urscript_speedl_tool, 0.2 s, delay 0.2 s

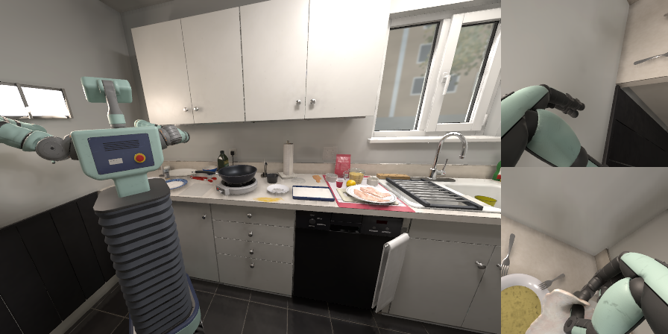R -858 187 1328, -3 100 4, -66 -5 75, 0, tips 16 26 91, 17 36 89, 6 38 53. L -1178 196 999, 0 100 0, 57 0 -82, 81, tips 13 10 103, 18 -89 104, 3 -89 105. Base. Camera 527, -1 28 96, 100 5 0

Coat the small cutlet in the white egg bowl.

speedl(in_tool([0.000, 0.000, 0.000, 0.00, 0.00, 0.00]), a=5) # right
rq_move(255) # right
set_thumb([0.000, 0.000, 0.000]) # right
set_index([0.000, 0.000, 0.000]) # right
set_middle([0.000, 0.000, 0.000]) # right
speedl(in_tool([0.000, 0.000, 0.000, 0.00, 0.00, 0.00]), a=5) # left
rq_move(0) # left
set_thumb([0.000, 0.000, 0.000]) # left
set_index([0.000, 0.000, 0.000]) # left
set_middle([0.000, 0.000, 0.000]) # left
set_base([0.017, 0.018, 0.00])
